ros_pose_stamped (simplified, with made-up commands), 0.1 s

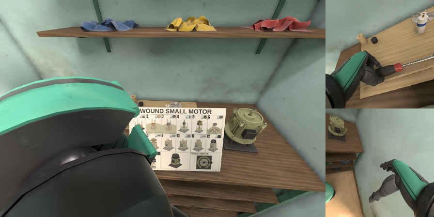R 259 -376 481, 0 0 -100, 99 14 0, 96, tips 15 -12 123, 21 106 124, 4 106 125, -13 107 122, -28 104 102. L 194 635 37, 18 -12 -98, -51 -86 1, 16, tips 9 -25 125, 15 -66 126, 7 -45 63, -11 -43 56, -22 -42 51. Base. Head 57 39. Camera 50 71 581, 42 65 -63, 84 -55 -1
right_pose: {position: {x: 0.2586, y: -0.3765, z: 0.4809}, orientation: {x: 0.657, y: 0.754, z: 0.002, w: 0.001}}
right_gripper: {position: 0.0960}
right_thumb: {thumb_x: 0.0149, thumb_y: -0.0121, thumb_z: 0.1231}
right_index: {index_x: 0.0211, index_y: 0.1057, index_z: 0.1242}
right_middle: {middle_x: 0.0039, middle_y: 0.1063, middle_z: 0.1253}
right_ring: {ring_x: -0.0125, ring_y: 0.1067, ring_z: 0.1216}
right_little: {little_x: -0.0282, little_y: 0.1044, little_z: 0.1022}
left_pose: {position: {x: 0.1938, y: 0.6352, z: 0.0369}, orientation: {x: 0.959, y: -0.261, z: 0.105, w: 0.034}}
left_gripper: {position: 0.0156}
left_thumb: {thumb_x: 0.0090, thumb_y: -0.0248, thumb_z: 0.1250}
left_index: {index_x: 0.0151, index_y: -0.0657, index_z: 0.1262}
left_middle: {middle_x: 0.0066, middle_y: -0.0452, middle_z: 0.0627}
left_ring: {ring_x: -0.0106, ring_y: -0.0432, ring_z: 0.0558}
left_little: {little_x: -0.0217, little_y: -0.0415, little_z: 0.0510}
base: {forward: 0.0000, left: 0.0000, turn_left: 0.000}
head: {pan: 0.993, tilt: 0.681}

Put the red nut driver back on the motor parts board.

right_pose: {position: {x: 0.2590, y: -0.3761, z: 0.4810}, orientation: {x: 0.657, y: 0.754, z: 0.002, w: 0.001}}
left_pose: {position: {x: 0.1941, y: 0.6355, z: 0.0361}, orientation: {x: 0.959, y: -0.261, z: 0.104, w: 0.034}}
left_gripper: {position: 0.0017}
left_thumb: {thumb_x: 0.0096, thumb_y: -0.0263, thumb_z: 0.1245}
left_index: {index_x: 0.0157, index_y: -0.0643, index_z: 0.1258}
left_middle: {middle_x: 0.0066, middle_y: -0.0448, middle_z: 0.0622}
left_ring: {ring_x: -0.0108, ring_y: -0.0434, ring_z: 0.0554}
left_little: {little_x: -0.0213, little_y: -0.0415, little_z: 0.0510}
base: {forward: 0.0001, left: 0.0000, turn_left: 0.000}
head: {pan: 0.992, tilt: 0.681}
